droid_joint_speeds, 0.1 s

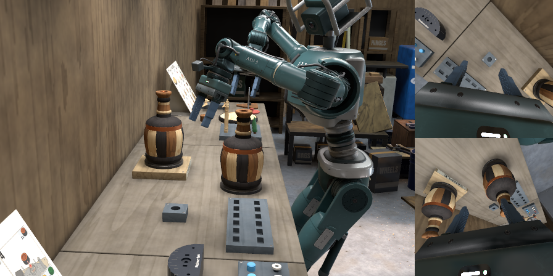R joints 135 42 -107 136 -69 55 30, 313 -51 316, 21 38 -90, -87 49 0, 73. L joints 123 76 -104 119 82 -94 -109, 432 379 314, 36 21 -91, 51 -86 0, 71. Torso joints 414. Base. Camera 314 1689 634, 7 -96 -27, -100 -8 2

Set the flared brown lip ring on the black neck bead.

done
